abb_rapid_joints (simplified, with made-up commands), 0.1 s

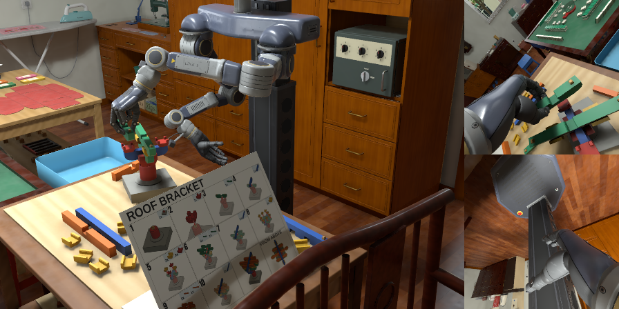R joints -3 -34 9 112 39 -115 77, 85 -82 763, -42 90 -13, -31 -27 -91, 96, tips 15 -12 123, 21 106 124, 4 106 125, -13 107 122, -28 104 102. L joints 28 96 -82 85 73 -69 38, 580 54 1041, 0 0 -100, -93 36 0, 14, tips 16 -32 124, 24 -62 125, 7 -61 125, -10 -43 56, -22 -42 51. Torso joints 560. Base. Camera 1363 1392 1606, -62 -68 -40, -73 68 -3
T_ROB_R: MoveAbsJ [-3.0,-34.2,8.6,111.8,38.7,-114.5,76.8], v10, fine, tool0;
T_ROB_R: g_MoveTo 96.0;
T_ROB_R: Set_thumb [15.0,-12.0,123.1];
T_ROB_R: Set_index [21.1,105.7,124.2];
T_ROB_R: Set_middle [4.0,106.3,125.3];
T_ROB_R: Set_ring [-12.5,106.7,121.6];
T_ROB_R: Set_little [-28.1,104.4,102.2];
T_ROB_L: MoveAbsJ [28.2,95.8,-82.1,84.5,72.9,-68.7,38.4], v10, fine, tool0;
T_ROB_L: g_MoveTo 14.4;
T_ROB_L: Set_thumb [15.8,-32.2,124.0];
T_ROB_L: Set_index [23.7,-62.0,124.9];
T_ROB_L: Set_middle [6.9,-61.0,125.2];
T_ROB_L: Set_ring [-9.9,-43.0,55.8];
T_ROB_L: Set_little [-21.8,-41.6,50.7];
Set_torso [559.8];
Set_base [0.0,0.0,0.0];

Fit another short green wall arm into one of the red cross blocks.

T_ROB_R: Set_thumb [14.9,-12.0,123.1];
T_ROB_L: MoveAbsJ [28.3,94.3,-83.1,85.2,71.1,-67.6,39.2], v80, fine, tool0;
T_ROB_L: g_MoveTo 0.0;
T_ROB_L: Set_thumb [17.5,-54.7,115.8];
T_ROB_L: Set_index [21.4,-50.6,120.9];
T_ROB_L: Set_middle [5.8,-47.6,119.3];
T_ROB_L: Set_ring [-10.0,-43.2,55.7];
T_ROB_L: Set_little [-21.1,-40.8,51.3];
